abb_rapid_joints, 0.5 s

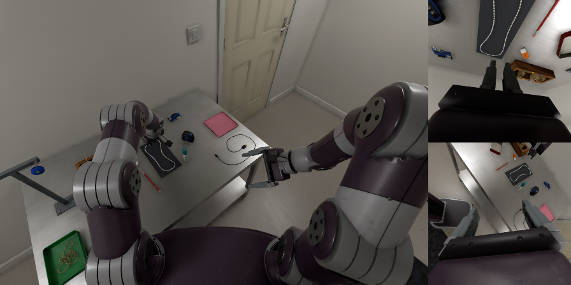R joints 20 4 23 133 68 51 -9, 331 -117 343, 20 69 -69, 89 17 43, 94. L joints 7 43 33 66 -45 24 82, 582 314 175, 28 32 -90, -76 65 0, 19. Torso joints 831. Base. Camera 17 1 900, 61 1 -79, 1 -100 0
T_ROB_R: MoveAbsJ [20.2,3.5,22.8,132.9,67.7,50.9,-9.4], vmax, fine, tool0;
T_ROB_R: g_MoveTo 94.0;
T_ROB_L: MoveAbsJ [6.7,43.2,33.5,66.5,-44.8,24.0,81.8], vmax, fine, tool0;
T_ROB_L: g_MoveTo 18.8;
Set_torso [830.8];
Set_base [0.0,0.0,0.0];

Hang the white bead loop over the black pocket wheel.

T_ROB_L: MoveAbsJ [11.2,62.0,26.2,53.4,-41.3,23.0,73.7], vmax, fine, tool0;
T_ROB_L: g_MoveTo 15.8;
Set_base [0.3,0.0,0.0];
